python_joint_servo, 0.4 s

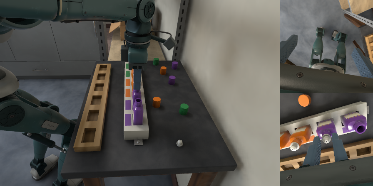R joints 76 130 -86 121 -86 79 -134, 162 -545 131, 0 0 -100, -82 -58 0, 23. L joints 151 25 -120 87 -37 97 -130, 398 124 439, 0 0 -100, 0 -100 0, 110. Torso joints 372. Base. Camera -197 -791 420, 67 44 -60, 56 -83 3
right.servo_j([1.322, 2.261, -1.503, 2.109, -1.495, 1.386, -2.341])
right.gripper.move(0.023)
left.servo_j([2.634, 0.432, -2.091, 1.512, -0.654, 1.693, -2.265])
left.gripper.move(0.110)
torso.move(0.372)
base.move(0.000, 0.000, 0.000)

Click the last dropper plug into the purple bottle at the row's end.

right.servo_j([1.315, 2.272, -1.433, 2.099, -1.456, 1.441, -2.358])
right.gripper.move(0.032)
left.servo_j([2.635, 0.433, -2.091, 1.513, -0.654, 1.693, -2.265])
